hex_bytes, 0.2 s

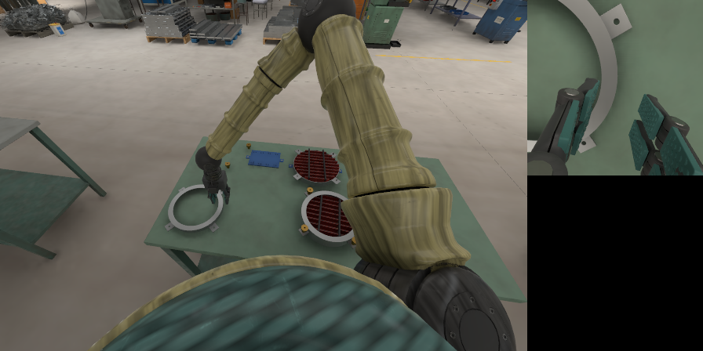R -184 692 475, 1 100 1, 100 0 -3, 45. Base. Camera 776, 0 76 65, 100 0 0

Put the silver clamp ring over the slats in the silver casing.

7C37978397F98027F9992800800800
